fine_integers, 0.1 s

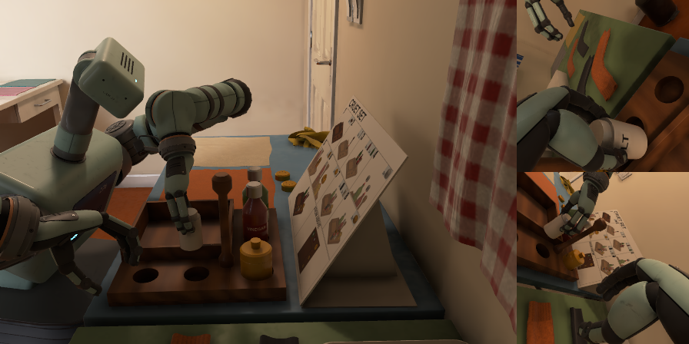R 417 -356 172, 38 14 -91, 52 79 33, 40, tips 13 13 104, 18 66 105, 4 65 105. L 434 -116 115, 20 6 -98, -21 98 1, 35, tips 13 -15 104, 18 -62 105, 4 -63 105. Base. Camera 671 -783 482, -15 92 -37, 99 15 -2
41681,-35593,17159,8542,26566,3626,3998,1271,1307,10433,1758,6585,10512,360,6545,10526,43385,-11604,11504,-3014,29202,533,3526,1302,-1451,10448,1803,-6198,10532,374,-6277,10518,0,0,0

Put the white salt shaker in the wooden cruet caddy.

41671,-35576,17169,8533,26563,3634,3984,1287,1332,10406,1754,6592,10509,364,6552,10522,44258,-13668,11143,-4685,29008,543,2035,1419,-3059,10142,1774,-5164,10305,332,-5712,10416,2,0,-2
